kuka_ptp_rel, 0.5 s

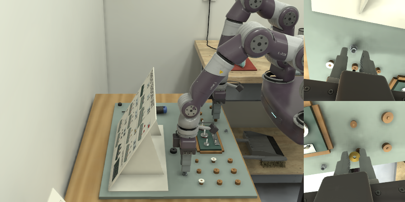R joints -12 8 44 115 0 13 12, 321 -135 50, 0 0 -100, 1 -100 0, 21. L joints 5 33 28 85 0 33 -5, 483 228 53, 1 0 -100, 0 -100 0, 27. Torso joints 699. Base. Camera 604 1219 781, -1 -90 -44, -100 1 0

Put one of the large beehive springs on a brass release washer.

R: PTP_REL {A1 -13.90, A2 5.90, A3 -8.65, A4 -11.81, A5 -0.12, A6 14.54, A7 14.02}
R: GRIP(15.4)
L: PTP_REL {A1 -0.04, A2 -0.03, A3 0.00, A4 0.02, A5 -0.03, A6 0.00, A7 0.06}
